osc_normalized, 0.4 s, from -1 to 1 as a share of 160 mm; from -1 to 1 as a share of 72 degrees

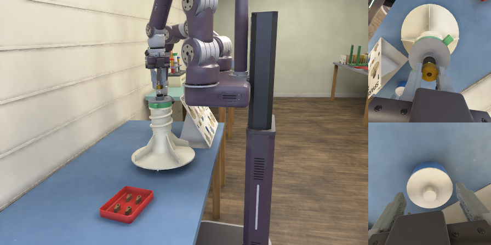R 410 -332 86, 1 -1 -100, -36 -93 0, 94. L 277 39 359, 0 0 -100, 80 60 0, 29. Base. Camera -159 1135 548, 28 -92 -29, -96 -28 -4

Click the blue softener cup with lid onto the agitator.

[-0.001, 0.001, -0.040, 0.000, 0.000, 0.000, -1.00, 0.002, -0.001, -0.009, 0.000, 0.000, 0.000, 1.00, 0.000, 0.000, 0.000]
